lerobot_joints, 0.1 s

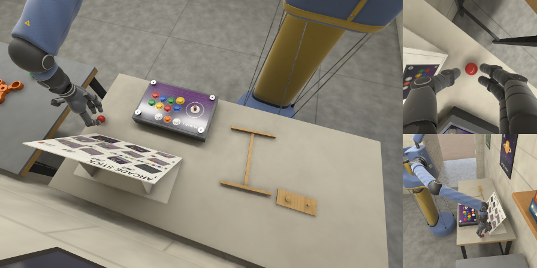R joints 92 56 -124 57 -63 18 -122, 796 -778 55, -1 0 -100, -79 -61 1, 40, tips 0 -32 177, 15 31 178, -15 30 178. Torso joints 814. Base. Camera 971 -183 765, -36 -17 -92, -40 92 -1
{"j1.pos": 92.3, "j2.pos": 56.1, "j3.pos": -124.3, "j4.pos": 57.4, "j5.pos": -63.2, "j6.pos": 17.7, "j7.pos": -122.4, "grip.pos": 26, "thumb_x.pos": 0.0, "thumb_y.pos": -31.8, "thumb_z.pos": 176.7, "index_x.pos": 15.2, "index_y.pos": 30.6, "index_z.pos": 178.3, "middle_x.pos": -15.2, "middle_y.pos": 30.3, "middle_z.pos": 177.9, "t1.pos": 814.2, "forward.pos": 0.0, "left.pos": 0.0, "turn_left.pos": 0.0}

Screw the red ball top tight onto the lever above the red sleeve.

{"j1.pos": 90.3, "j2.pos": 55.6, "j3.pos": -123.9, "j4.pos": 56.7, "j5.pos": -61.6, "j6.pos": 17.7, "j7.pos": -122.1, "grip.pos": 26, "thumb_x.pos": 0.0, "thumb_y.pos": -31.9, "thumb_z.pos": 176.7, "index_x.pos": 15.2, "index_y.pos": 31.0, "index_z.pos": 178.2, "middle_x.pos": -15.2, "middle_y.pos": 30.4, "middle_z.pos": 177.8, "t1.pos": 814.2, "forward.pos": 0.0, "left.pos": 0.0, "turn_left.pos": 0.0}
